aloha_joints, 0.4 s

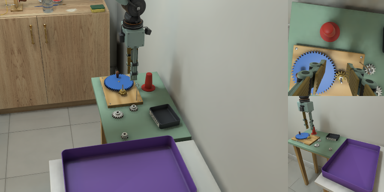R joints -11 58 76 0 45 11, 960 181 926, 2 0 -100, 0 -100 0, 52. Torso joints 219. Camera 610 -1239 1830, 23 78 -58, 97 -25 5
[-0.192, 1.005, 1.333, 0.001, 0.787, 0.194, 0.29, 0.219]

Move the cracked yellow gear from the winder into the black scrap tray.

[-0.177, 1.000, 1.475, 0.001, 0.669, 0.179, 0.29, 0.219]
